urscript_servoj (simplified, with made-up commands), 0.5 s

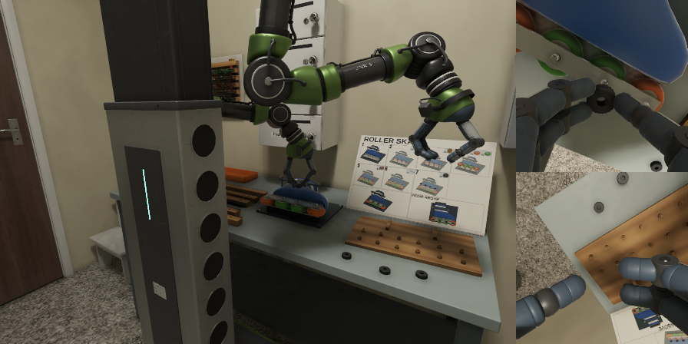R joints 52 -16 121 -35 -83 -121, 219 -503 279, 0 0 -100, 40 92 0, 24, tips 0 -21 129, 12 20 131, -12 20 131. L joints -50 -5 87 14 -44 157, 329 -102 138, 1 1 -100, 41 -91 -1, 16, tips 0 18 145, 12 -14 146, -12 -15 147. Torso joints 823. Base. Camera -499 -523 426, 79 56 -26, 58 -82 -3
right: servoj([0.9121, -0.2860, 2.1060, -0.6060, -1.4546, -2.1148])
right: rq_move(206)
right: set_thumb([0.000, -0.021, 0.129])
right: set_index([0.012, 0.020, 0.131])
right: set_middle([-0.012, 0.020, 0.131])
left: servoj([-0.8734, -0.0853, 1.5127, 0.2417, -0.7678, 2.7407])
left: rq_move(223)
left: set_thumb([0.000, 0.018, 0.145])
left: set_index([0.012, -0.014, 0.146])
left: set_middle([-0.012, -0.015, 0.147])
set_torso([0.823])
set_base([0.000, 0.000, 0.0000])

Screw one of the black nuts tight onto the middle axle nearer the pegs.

right: rq_move(207)
right: set_thumb([0.000, -0.021, 0.130])
right: set_middle([-0.012, 0.021, 0.131])
left: servoj([-0.8888, -0.0772, 1.4803, 0.2511, -0.7389, 2.7405])
left: rq_move(253)
left: set_thumb([0.000, 0.011, 0.143])
left: set_index([0.012, -0.010, 0.145])
left: set_middle([-0.012, -0.008, 0.144])
set_base([0.000, 0.000, -0.0002])
